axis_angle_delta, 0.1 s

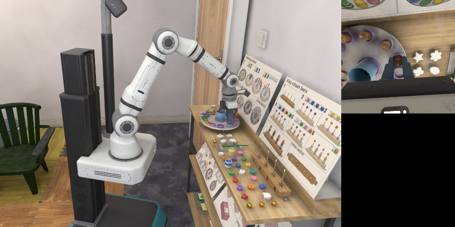R 553 249 64, 10 3 -99, 30 -95 0, 17. Base. Camera 473 -1038 655, -16 90 -41, 98 18 2

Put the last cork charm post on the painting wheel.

position: 0.0 0.0 -0.1; rotation: -0.92 0.28 -0.28 0.1; gripper: 3.2
base: 0.0 0.0 0.0
